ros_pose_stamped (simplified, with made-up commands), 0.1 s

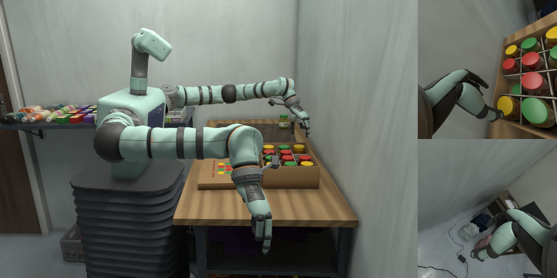R 531 -586 141, -1 1 -100, 33 -94 -1, 38, tips 12 5 104, 13 73 105, 5 37 62. L 667 149 141, 0 0 -100, -76 64 0, 37, tips 12 -5 105, 13 -73 106, 5 -36 62. Base. Camera 549 -1170 546, -18 93 -31, 98 18 -4
right_pose: {position: {x: 0.5314, y: -0.5862, z: 0.1408}, orientation: {x: -0.986, y: -0.166, z: 0.002, w: 0.004}}
right_gripper: {position: 0.0380}
right_thumb: {thumb_x: 0.0124, thumb_y: 0.0045, thumb_z: 0.1045}
right_index: {index_x: 0.0128, index_y: 0.0732, index_z: 0.1054}
right_middle: {middle_x: 0.0054, middle_y: 0.0369, middle_z: 0.0621}
left_pose: {position: {x: 0.6675, y: 0.1489, z: 0.1413}, orientation: {x: -0.421, y: 0.907, z: 0.001, w: 0.001}}
left_gripper: {position: 0.0375}
left_thumb: {thumb_x: 0.0124, thumb_y: -0.0049, thumb_z: 0.1047}
left_index: {index_x: 0.0128, index_y: -0.0735, index_z: 0.1057}
left_middle: {middle_x: 0.0052, middle_y: -0.0364, middle_z: 0.0623}
base: {forward: 0.0000, left: 0.0000, turn_left: 0.000}

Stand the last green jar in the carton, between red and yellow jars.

right_pose: {position: {x: 0.5319, y: -0.5863, z: 0.1406}, orientation: {x: -0.986, y: -0.166, z: 0.002, w: 0.004}}
right_gripper: {position: 0.0385}
right_thumb: {thumb_x: 0.0124, thumb_y: 0.0049, thumb_z: 0.1045}
right_index: {index_x: 0.0128, index_y: 0.0726, index_z: 0.1054}
right_middle: {middle_x: 0.0054, middle_y: 0.0370, middle_z: 0.0617}
left_pose: {position: {x: 0.6681, y: 0.1496, z: 0.1415}, orientation: {x: -0.421, y: 0.907, z: 0.001, w: 0.001}}
left_thumb: {thumb_x: 0.0125, thumb_y: -0.0047, thumb_z: 0.1047}
left_index: {index_x: 0.0124, index_y: -0.0744, index_z: 0.1056}
left_middle: {middle_x: 0.0053, middle_y: -0.0365, middle_z: 0.0618}
base: {forward: -0.0093, left: 0.0162, turn_left: -0.044}
